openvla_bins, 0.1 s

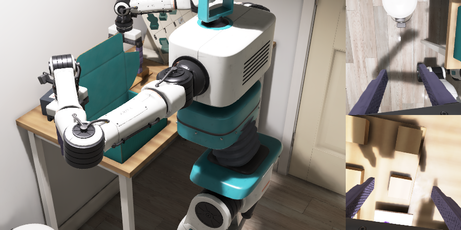R -187 -200 2073, 1 83 56, 85 29 -44, 114. L -287 87 1469, 0 82 57, 45 -50 74, 64. Base. Camera 1106, 0 -82 -57

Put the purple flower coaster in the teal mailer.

120 135 119 128 128 128 228 128 128 128 128 128 128 128 128 128 128
